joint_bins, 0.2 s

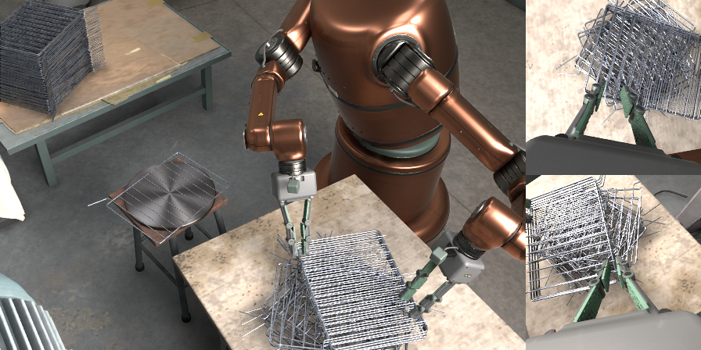R joints 107 -24 -44 34 -120 64 -19, 497 528 634, 1 56 -83, 100 -1 1, 15. L joints -27 44 77 95 -97 92 -44, 298 736 641, 45 2 -89, -2 -100 -3, 37. Torso joints 70. Camera 841 1375 1785, -20 -68 -71, -97 25 3

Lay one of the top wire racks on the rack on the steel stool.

131 129 118 124 140 122 128 28 129 127 126 128 127 127 127 68 127
